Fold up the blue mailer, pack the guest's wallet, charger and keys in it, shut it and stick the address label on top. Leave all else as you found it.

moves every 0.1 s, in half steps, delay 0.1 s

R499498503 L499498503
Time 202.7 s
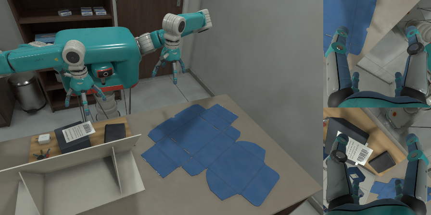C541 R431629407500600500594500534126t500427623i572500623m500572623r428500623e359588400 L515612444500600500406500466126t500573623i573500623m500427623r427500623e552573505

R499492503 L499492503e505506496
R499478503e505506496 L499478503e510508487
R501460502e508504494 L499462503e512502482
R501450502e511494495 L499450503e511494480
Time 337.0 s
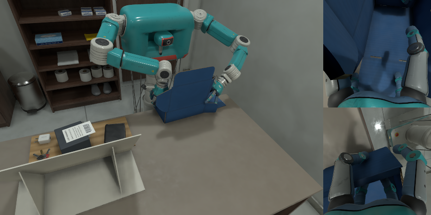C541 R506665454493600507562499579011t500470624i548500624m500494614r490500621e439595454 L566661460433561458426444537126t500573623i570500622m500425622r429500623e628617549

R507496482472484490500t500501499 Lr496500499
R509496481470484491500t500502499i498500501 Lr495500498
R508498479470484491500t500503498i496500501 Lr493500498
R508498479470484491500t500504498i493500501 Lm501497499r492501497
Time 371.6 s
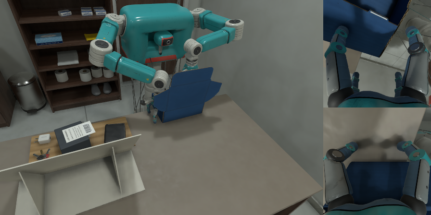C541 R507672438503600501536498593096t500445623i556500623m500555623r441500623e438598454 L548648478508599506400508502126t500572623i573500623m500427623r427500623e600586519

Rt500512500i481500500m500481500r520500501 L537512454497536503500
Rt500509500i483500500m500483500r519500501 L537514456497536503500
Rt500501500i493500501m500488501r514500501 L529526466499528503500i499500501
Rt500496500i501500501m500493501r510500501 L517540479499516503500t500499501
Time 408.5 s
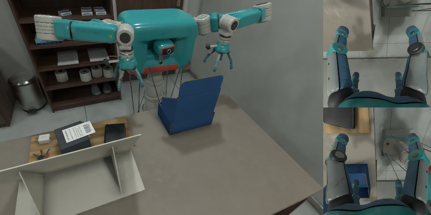C541 R471625441500600500538500593126t500427623i573500623m500572623r427500623e399569439 L585622495501600499408501538126t500573623i572500623m500427623r427500623e639567543

B509504555
B507506543
R498498501 B505508531
B504509519
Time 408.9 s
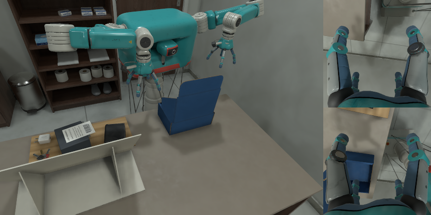C541 R489625434500600500522500598126t500427623i573500623m500572623r427500623e417569420 L591622507501600500402501522126t500573623i572500623m500427623r427500623e636567563

L498496501 B502510508
R496498502 L499496498500502500500
hold
hold
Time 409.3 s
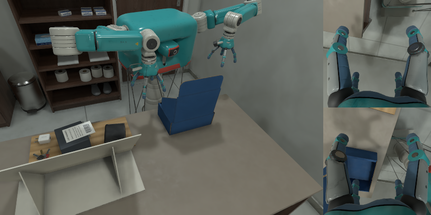C541 R492625433500600500518500598126t500427623i573500623m500572623r427500623e421569416 L592622509501600500402501519126t500573623i572500623m500427623r427500623e635567567

hold
hold
hold
Rt500499500m500501500 B500500500
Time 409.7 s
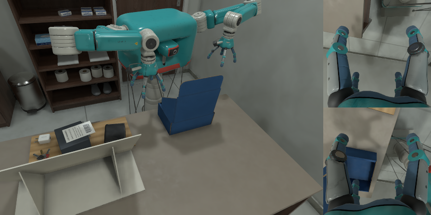C541 R492625433500600500518500598126t500427623i573500623m500572623r427500623e421569417 L592622509501600500402501519126t500573623i572500623m500427623r427500623e635567567

Rt500492497i507500497m500508497r493500497
Rt500481489i519500489m500519489r481500489
Rt500474481i527500481m500527481r473500480
Rt500477480i525500479m500524479r476500479
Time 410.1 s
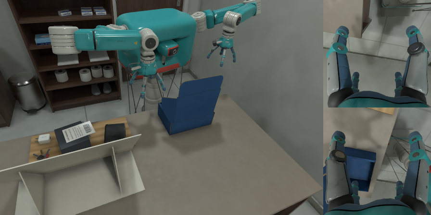C541 R491625434500600500518500598126t500418619i581500620m500581620r419500620e421569417 L592622509501600500402501519126t500573623i572500623m500427623r427500623e635567567

Rt500486486r485500485
hold
hold
hold
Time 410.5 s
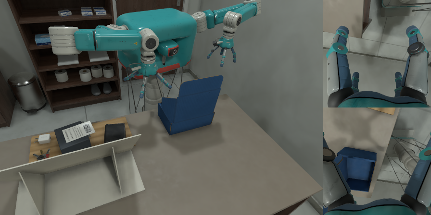C541 R492625433500600500518500598126t500396600i604500601m500602603r398500603e421569417 L592622509501600500402501519126t500573623i572500623m500427623r427500623e635567567

R491494495500502500500t500504505i494500506m500498502r503500504
R481488486500506500500t500511510i488500511m500492507r510500509
R467480475500510500500t500511509i490500509m500492506r511500509
R454474463500514500500t500510507i496500502m500496503r511500508
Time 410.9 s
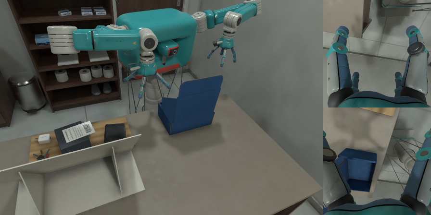C541 R490624432500600500520500598126t500400604i597500607m500598607r401500606e419569418 L592622509501600500402501519126t500573623i572500623m500427623r427500623e635567567

R441476454500518500500t500508506i501500498m500500499r510500507
R434484448500522500500t500507505i503500496m500502497r503500502
R431504445500524500500t500506505i515500486m500514486r502500501
R433524446500524500500t500504502i512500488m500512488r506500503
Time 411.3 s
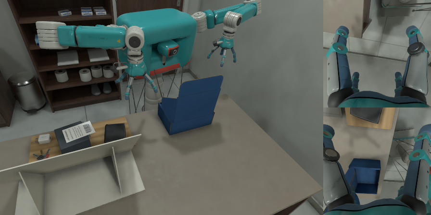C541 R478620422500600500532500595126t500412613i590500614m500590614r413500614e406568425 L592622509501600500402501519126t500573623i572500623m500427623r427500623e635567567

R437548449500524500500t500511505i499500500m500499500r520500509
R443566453500524500500t500501500i497500502m500501499r502500501
R449576457498522501500t500498500i489500508m500497502
R456578463498520501500i489500507m500499499
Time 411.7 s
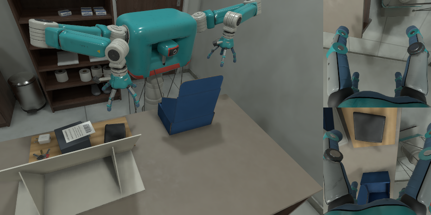C541 R465630411500600501549499587126t500420618i596500608m500594611r424500620e395571432 L592622509501600500402501519126t500573623i572500623m500427623r427500623e635567567

R466568471500516500500i493500504m500499499
R476554480500510500500m500501497
R484538489498506501500i498500502
R494522496i498500502m500499499
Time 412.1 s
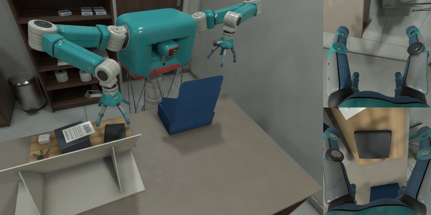C541 R457645404500600501559500581126t500416617i586500614m500591613r416500616e393573433 L592622509501600500402501519126t500573623i572500623m500427623r427500623e635567567

R497510499500502500500t500502501i498500501m500501499r502500501
Rt500500499i499500501m500493505r499500500
Rr499500500
Rt500499499
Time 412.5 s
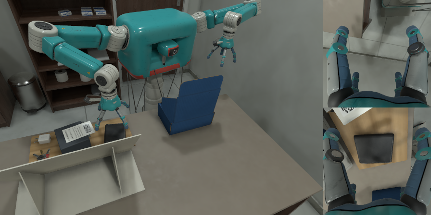C541 R456649403500600500560500580126t500417617i584500616m500590612r417500616e393574433 L592622509501600500402501519126t500573623i572500623m500427623r427500623e635567567

Ri499500500
hold
hold
R500496500
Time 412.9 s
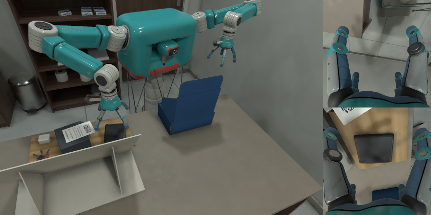C541 R456648403500600500560500580126t500416616i584500616m500585616r415500616e393574433 L592622509501600500402501519126t500573623i572500623m500427623r427500623e635567567

hold
hold
R500498500
hold
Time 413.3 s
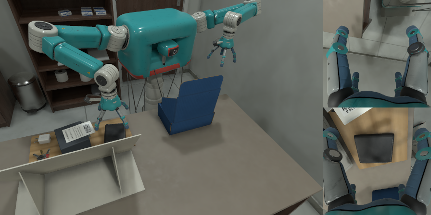C541 R456648403500600500560500580126t500416616i584500616m500584616r415500616e393574433 L592622509501600500402501519126t500573623i572500623m500427623r427500623e635567567

R502510499499496498500
R505530496499492498500
R505552496500492500500
R503568497e518520477
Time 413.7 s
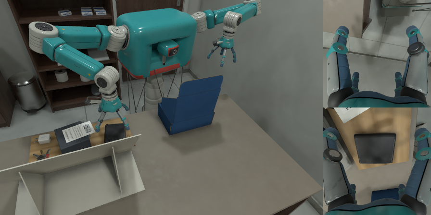C541 R457651403501600500558500582126t500416616i584500616m500584616r415500616e394575432 L592622509501600500402501519126t500573623i572500623m500427623r427500623e635567567

R502568499500498500500e517518479
R500556500
R499540503
R498524501
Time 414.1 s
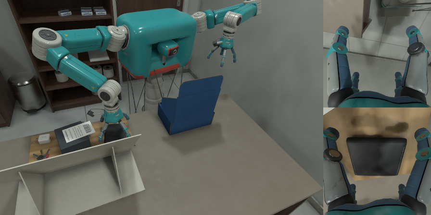C541 R457666402500600500556500583126t500416616i584500616m500584616r415500616e397580427 L592622509501600500402501519126t500573623i572500623m500427623r427500623e635567567

R500512500
hold
hold
hold
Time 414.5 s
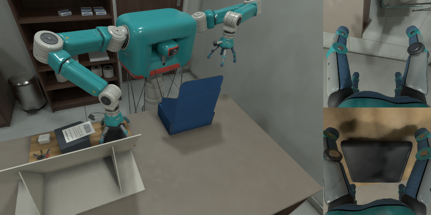C541 R457670402500600500556500583126t500416616i584500616m500584616r415500616e398581426 L592622509501600500402501519126t500573623i572500623m500427623r427500623e635567567

Rt500505504i497500503m500494504r506500504
Rt500505504
Rt500505503i496500503m500494504r506500504
Rt500505503i493500504m500494504r506500504
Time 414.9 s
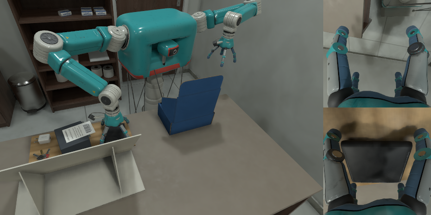C541 R457670402500600500556500583126t500419619i583500618m500581619r419500619e398581426 L592622509501600500402501519126t500573623i572500623m500427623r427500623e635567567

Rt500505503i493500504m500494504r506500504
Ri494500504m500492503r508500503
Rt500504501i494500502m500491501r509500501
Rt500500499i497500501m500497501r503500501
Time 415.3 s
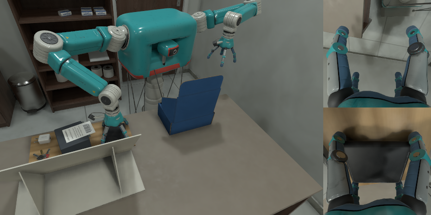C541 R457669402500600500556500583126t500424622i576500622m500575623r426500623e398581426 L592622509501600500402501519126t500573623i572500623m500427623r427500623e635567567

Rt500511503i479500506m500482505r517500505
Rt500524506i461500507m500463506r536500506
Rt500533506i448500503m500448502r551500502
hold
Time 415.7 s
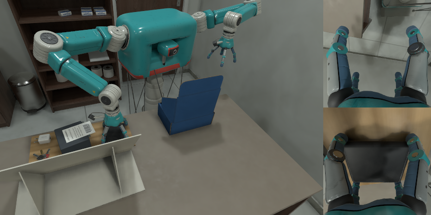C541 R457669402500600500556500583126t500428622i571500623m500569624r432500624e398581426 L592622509501600500402501519126t500573623i572500623m500427623r427500623e635567567

Rt500530504i451499501r547499500
Ri452499501m501453500r546499500
Ri452499501m501453500r546499500
Ri452499501m501453500r546499500
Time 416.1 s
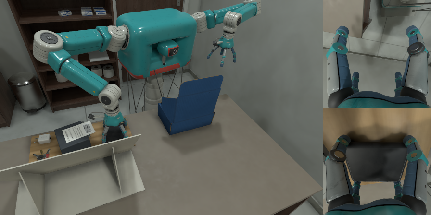C541 R457669402500600500556500583122t500430624i568500624m500566625r434500625e398581427 L592622509501600500402501519126t500573623i572500623m500427623r427500623e635567567

hold
Ri453499501m501453500r546499500
Ri453499501m501453500r546499500
Ri453499501m501453500r546499500
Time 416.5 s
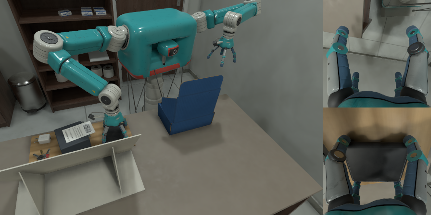C541 R457669402500600500556500583122t500430624i568500624m500566625r434500625e398581427 L592622509501600500402501519126t500573623i572500623m500427623r427500623e635567567

Ri453498501m501453500r546498500
R498494501i453498501m501453500r546498500
R498486501i453498501m501453500r546498500
R501470502i453498501m502453500r546498500
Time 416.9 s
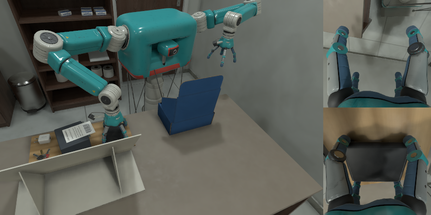C541 R457669402500600500556500583122t500431624i568500624m500566625r434500625e398581427 L592622509501600500402501519126t500573623i572500623m500427623r427500623e635567567

R501454502i453498501m502453500r546498500
R502440504i453498501m502453500r546498500
R507430510500504500500i453498501m502453500r546498500
R517432523500510500500i453498501m502453500r546498500
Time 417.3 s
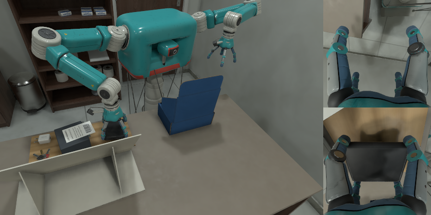C541 R457661402500600500556500583122t500431624i568500624m500566625r434500625e396578429 L592622509501600500402501519126t500573623i572500623m500427623r427500623e635567567

R527442538500516500500i453498501m502453500r546498500
R542456552500524500500i453497501m502453500r546497500
R555470568500532500500i453497501m502453500r546497500
R565480581501538502500i453497501m502453500r546497500
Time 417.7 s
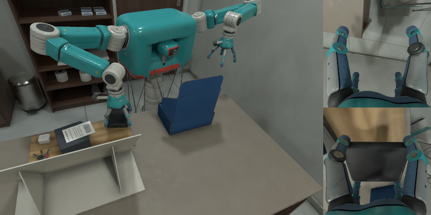C541 R463648409500600500565500576122t500431624i568500624m500566625r434500625e396575430 L592622509501600500402501519126t500573623i572500623m500427623r427500623e635567567

R571484585500542500500t501530504i453497501m502453500r546497500e560504457
R576488580502542499500i453497501m502453500r546497500e573504451
R583488575502542499500i453497501m502453500r546497500e593506447
R590486568500542500500i453497501m502453500r546497500
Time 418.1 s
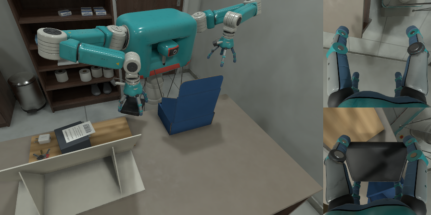C541 R479645427500600500584500554122t500431624i568500624m500566625r434500625e408576421 L592622509501600500402501519126t500573623i572500623m500427623r427500623e635567567

R595486559500544500500i453497501m503453500r545497500
R600486550502544499500i453497501m503453500r545497500
R602486545502542499500i453497501m503453500r545497500
R605486537500542500500i453497501m503453500r545496500
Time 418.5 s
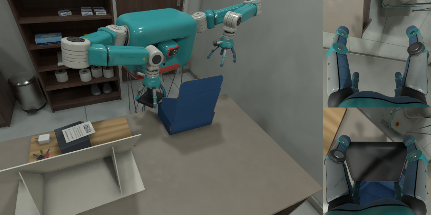C541 R499643440500600500597500525122t500431624i568500624m500566625r434500625e433577411 L592622509501600500402501519126t500573623i572500623m500427623r427500623e635567567

R603486527499542498500i453496501m503453500r545496500
R598488510499542498500i453496501m503453500r545496500e595494509
R593490488499542498500i453496501m503453500r545496500
R583496471499538498500i453496501m503453500r545496500
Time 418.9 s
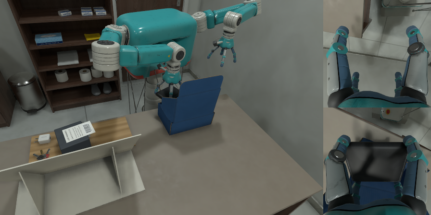C541 R521641445500600500600500494122t500431624i568500624m500566625r434500625e458577411 L592622509501600500402501519126t500573623i572500623m500427623r427500623e635567567

R569506459500534500500i453496501m503453500r545496500
R552514458500528500500i453496501m503453500r545496500
R537520464499520498500t501531503i453496501m503453500r545496500
R523520477499512498500i453496501m503453500r545496500
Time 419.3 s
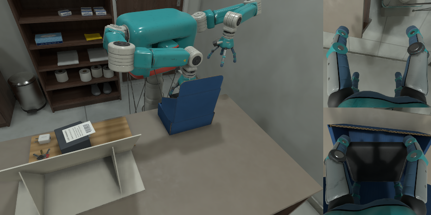C541 R537642437499600500595501469122t500431624i568500624m500566625r434500625e470579413 L592622509501600500402501519126t500573623i572500623m500427623r427500623e635567567

R509518492i453496501m503453500r545496500
R502512499i453496501m503453500r545496500
R498504501499500498500i453496501m503453500r545496500
Ri453496501m503453500r545496500
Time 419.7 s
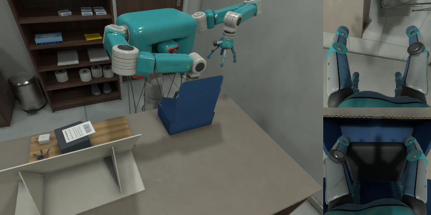C541 R540647434499600500593501463122t500431624i568500624m500566625r434500625e472582413 L592622509501600500402501519126t500573623i572500623m500427623r427500623e635567567

Rt501531504i453496501m503453500r545496500
Rt501531504i453496501m503453500r545496500
R501508502t501531503i453496501m503453500r545496500
R500528500500502500500t501531503i453496501m503454500r545495500
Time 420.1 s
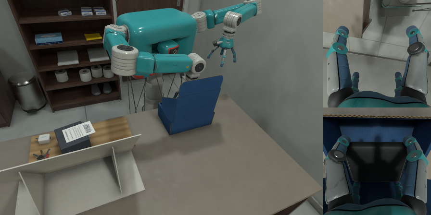C541 R540647434500600500593500463122t500431624i568500624m500566625r434500625e471583413 L592622509501600500402501519126t500573623i572500623m500427623r427500623e635567567

R498554501t501531503i453496500m503454500r544495500
R498576501500502500500t501531503i453495500m503454500r544495500e506536499
R499580503t501531503i453495500m503454500r544495500
R500568500t501531503i453495500m503454500r544495500
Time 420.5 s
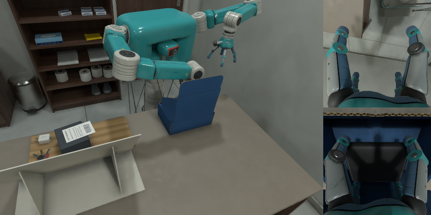C541 R540658434500600500593500462122t500431624i568500624m500566625r434500625e473588413 L592622509501600500402501519126t500573623i572500623m500427623r427500623e635567567

R500548500t501531503i453495500m503454500r544495500
R498528501t501532503i453495500m503454500r544495500
R499514503t501532503i453495500m504454500r544495500
Rt501532503i453495500m504454500r544495500
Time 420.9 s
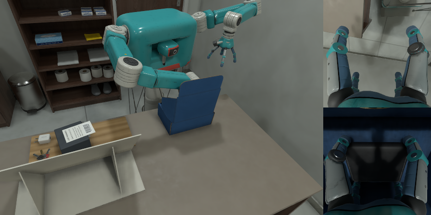C541 R540670434500600500593500462122t500431624i568500624m500566625r434500625e474595413 L592622509501600500402501519126t500573623i572500623m500427623r427500623e635567567

Rt501532503i453495500m504454500r544495500
Rt501532503i453495500m504454500r544495500
Rt501532503i453495500m504454500r544495500
Rt500516504i476497504m502477504r522497504
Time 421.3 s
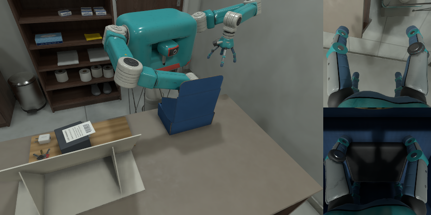C541 R540670434500600500593500462122t500431624i568500624m500566625r434500625e474595413 L592622509501600500402501519126t500573623i572500623m500427623r427500623e635567567

R498496501t500499500i500500501m500500501r500500501
R498494501t500499500i501500500m500501500r499500500
Rt500499501i501500500m500501500r499500500
Rt500498500i501500499m500501499r499500499
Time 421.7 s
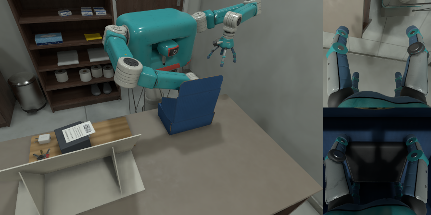C541 R540670434500600500593500462126t500428623i572500623m500570624r431500625e474595413 L592622509501600500402501519126t500573623i572500623m500427623r427500623e635567567

Rt500495498i505500498m500505497r494500497
Rt500495497i506500497m500508496r492500495
Rt500496497i506500497m500508496r491500495
Rt500499499i503500499m500504498r495500498
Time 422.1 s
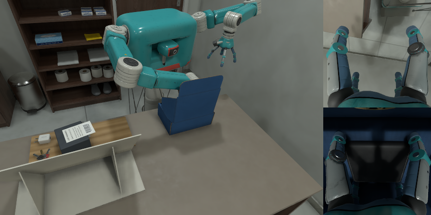C541 R540670434500600500593500462126t500422621i576500621m500575622r426500622e474595413 L592622509501600500402501519126t500573623i572500623m500427623r427500623e635567567

Ri500500499m500501500r499500500
Ri499500500m500499500
R501492502t500513503i489500503m500491503r509500503
R499482503t500514503i489500503m500486503r514500503
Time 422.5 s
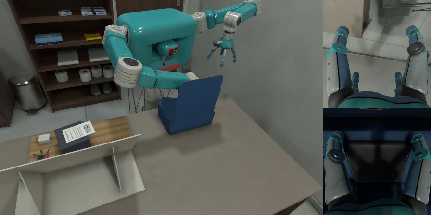C541 R540670434500600500593500462126t500422620i578500620m500578620r422500620e474595413 L592622509501600500402501519126t500573623i572500623m500427623r427500623e635567567

R499466503t500508502m500490502r511500502
R498450501t500497500i489500504m500489504r511500504
R495434504500502500500t500510504i470500505m500472506r529500506
R489418509500506500500t500525505i452500502m500455503r546500504
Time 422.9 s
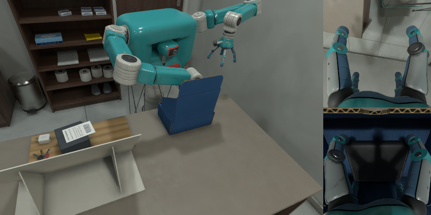C541 R540662434500600500592500462126t500428622i571500622m500570622r430500622e473592413 L592622509501600500402501519126t500573623i572500623m500427623r427500623e635567567

R479408516500510500500t500531504i447500499m500451500r548500500e480446498
R466402523500514500500t500529504i448499499r546499500e471436499
R456402530500520500500i449499499m501453499r545499500
R448402536501524502500i449499498m501453499r545499499
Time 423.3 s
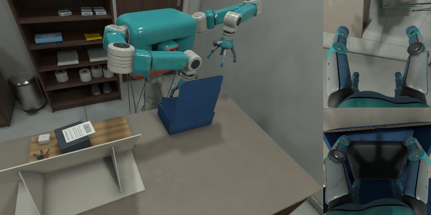C541 R535643438501600500589499454122t500431624i568500624m500566624r435500624e468580412 L592622509500600500402501519126t500573623i572500623m500427623r427500623e635567567

R442402538501528502500i449498498m501453499r545498499
R439408535500528500500i449498498m501453499r545498499
R430420526500528500500t500528503i449498498m501453499r545498499
R420436513501528502500i449498498m502453499r545497499
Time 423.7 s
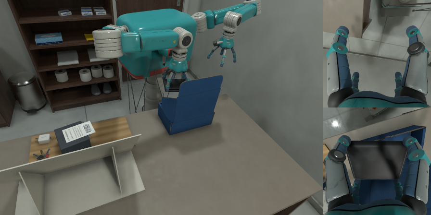C541 R522623445501600500578499437121t500431624i567500624m500566624r435500624e458568413 L592622509500600500402501519126t500573623i572500623m500427623r427500623e635567567

R410458499501528502500i449497498m502453499r545497499
R398474485500528500500i449497498m502453499r545497499e387482512
R391488475500528500500i449497498m502453499r545497499e373492520
R387494470501528502500i449496498m502453499r545496499
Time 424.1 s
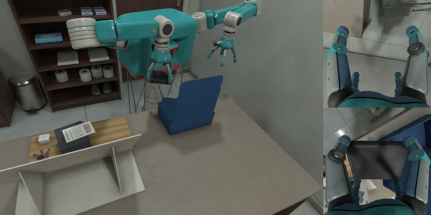C541 R502615443501600499563499422121t500431624i567500624m500566624r435500624e438562415 L592622509500600500402501519126t500573623i572500623m500427623r427500623e635567567

R384498469501528502500t501528503i449496498m503453499r544496499
R386498469500528500500t501528503i449496498m503453499r544496499
R386498469500528500500t501528503i449496498m503454499r544496499
R385496467501528502500t501529503i449496498m503454499r544495499
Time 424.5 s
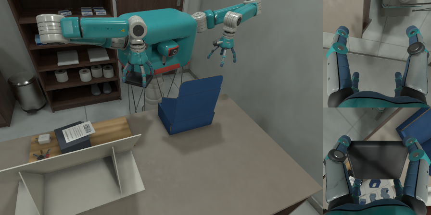C541 R478615436501600500545499411121t500431624i567500624m500566624r435500624e409564424 L592622509500600500402500519126t500573623i572500623m500427623r427500623e635567567

R385498467501528502500t501529503i449495498m503454499r544495499
R388500468500528500500t501529503i448495497m503454499r544495499
R389502465500528500500t501529503i448495497m503454499r544495499
R391508460498528501500t501529503i448495497m504454499r544495499e442516597
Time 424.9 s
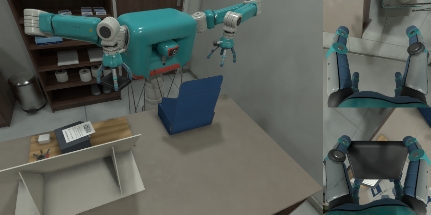C541 R453616429501600500525500403121t500431624i567500624m500566624r435500624e385567446 L592622509500600500402501519126t500573623i572500623m500427623r427500623e635567567

R397518453498528501500t501529503i448495497m504455499r544495499
R401526447500528500500t501530503i448495497m504455499r543494499
R404534444501528502500t501530503i448495497m504455499r543494499
R407538440501528502500t501530503i448494497m504455499r543494499
